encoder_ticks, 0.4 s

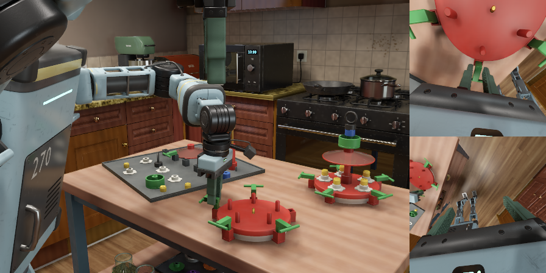R joints 141 45 -89 91 118 -115 52, 422 -266 425, 0 0 -100, 0 -100 0, 110. L joints 105 38 -103 106 89 -80 -139, 437 171 59, -5 3 -100, -45 -89 0, 22. Torso joints 489. Base. Camera 399 -795 473, 2 97 -25, 100 -2 -2
3649,2558,1035,3079,3391,738,2644,110,3244,2475,874,3251,3064,1133,469,22,489,0,0,2048

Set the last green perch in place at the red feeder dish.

3649,2557,1035,3080,3392,738,2645,110,3284,2506,881,3277,3098,1110,478,22,489,0,0,2048
